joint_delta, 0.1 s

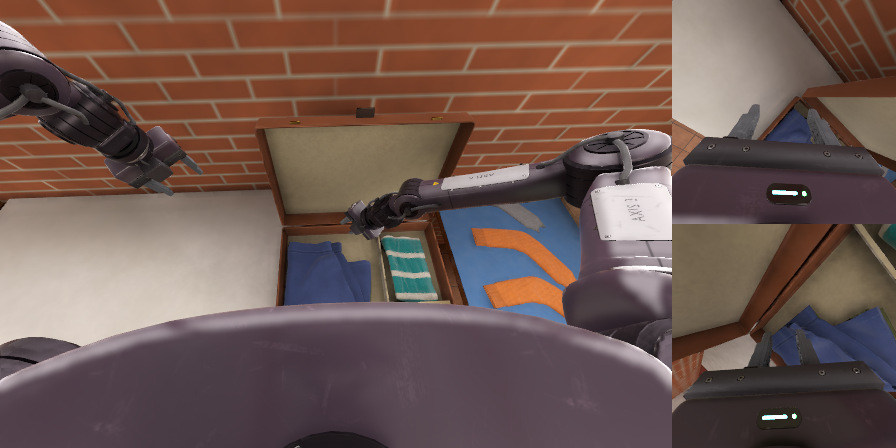R joints 83 37 -125 101 -20 -14 5, 474 -58 192, 29 42 -86, -59 -63 -50, 34. L joints 133 71 -126 116 -77 4 -9, 472 336 449, 27 -1 -96, 60 -78 18, 69. Torso joints 935. Base. Camera 122 -1 848, 48 -2 -88, -4 -100 0

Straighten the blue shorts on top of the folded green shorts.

R438487504450567533388500 B500500500
